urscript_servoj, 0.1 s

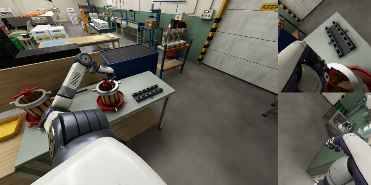R joints 112 67 -60 90 -96 106 -159, 491 -426 548, 0 0 -100, 100 0 0, 96, tips 15 -12 123, 21 106 124, 4 106 125, -13 107 122, -28 104 102. L joints -31 51 69 101 84 -88 -33, 320 621 234, 8 -2 -100, -98 17 -8, 0, tips 21 -44 80, 17 -49 125, 6 -44 75, -10 -40 66, -22 -38 60. Torso joints 731. Head 50 43. Camera 104 63 649, 48 56 -68, 76 -65 0
servoj([1.9570, 1.1729, -1.0481, 1.5766, -1.6730, 1.8527, -2.7786]) # right
rq_move(0) # right
set_thumb([0.015, -0.012, 0.123]) # right
set_index([0.021, 0.106, 0.124]) # right
set_middle([0.004, 0.106, 0.125]) # right
set_ring([-0.013, 0.107, 0.122]) # right
set_little([-0.028, 0.104, 0.102]) # right
servoj([-0.5437, 0.8965, 1.2052, 1.7592, 1.4632, -1.5362, -0.5730]) # left
rq_move(255) # left
set_thumb([0.021, -0.044, 0.080]) # left
set_index([0.017, -0.049, 0.125]) # left
set_middle([0.006, -0.044, 0.075]) # left
set_ring([-0.010, -0.040, 0.066]) # left
set_little([-0.022, -0.038, 0.060]) # left
set_torso([0.731])
set_head([0.8650, 0.7423])

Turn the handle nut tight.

servoj([-0.5491, 0.8836, 1.2179, 1.7740, 1.4637, -1.5448, -0.5725]) # left
set_thumb([0.021, -0.044, 0.081]) # left
set_middle([0.006, -0.044, 0.074]) # left
set_ring([-0.010, -0.040, 0.067]) # left
set_little([-0.022, -0.038, 0.061]) # left
set_head([0.8633, 0.7422])
